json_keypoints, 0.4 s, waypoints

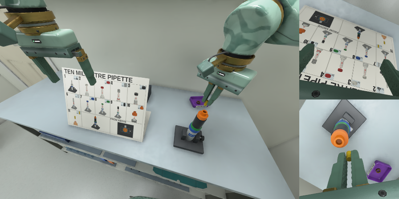R 438 -159 252, 1 0 -100, 71 71 1, 9. L 413 261 320, 0 0 -100, 1 100 0, 110. Base. Camera 186 9 485, 71 7 -70, 10 -99 0
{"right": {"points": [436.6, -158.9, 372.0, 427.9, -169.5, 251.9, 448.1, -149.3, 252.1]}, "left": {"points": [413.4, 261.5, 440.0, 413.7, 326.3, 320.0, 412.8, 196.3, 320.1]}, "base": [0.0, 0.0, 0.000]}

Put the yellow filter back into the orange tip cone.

{"right": {"points": [413.7, -155.6, 372.1, 406.8, -161.8, 252.0, 421.0, -147.8, 252.1]}, "left": {"points": [413.8, 261.5, 439.3, 413.8, 326.5, 319.2, 414.0, 196.5, 319.3]}, "base": [0.0, -0.1, -0.001]}
